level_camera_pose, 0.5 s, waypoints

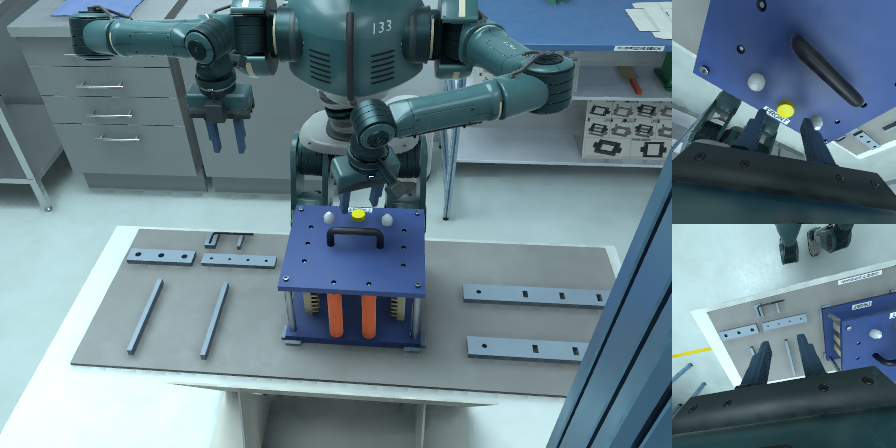R -227 623 923, 0 100 0, 100 0 -10, 37. L 16 700 834, -11 97 23, -94 -3 -33, 49. Base. Camera 901, -3 67 74, 100 4 0
R443656481500600500600500490037 L504675458489597523406497467049 B500500500

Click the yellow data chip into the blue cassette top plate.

R443656480500600501599500490037 L504676458500600500401500510050
